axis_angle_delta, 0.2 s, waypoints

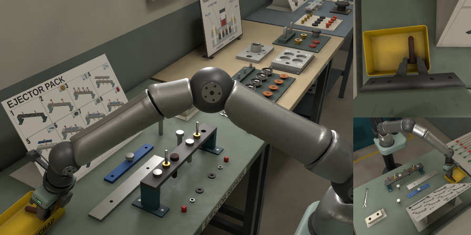R 718 312 33, 44 4 -90, 8 -100 0, 25. Camera 11 841 795, 44 -74 -50, -86 -52 1

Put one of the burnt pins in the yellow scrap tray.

position: -0.2 -0.1 -0.9; rotation: -0.20 0.83 -0.53 0.2; gripper: 0.0
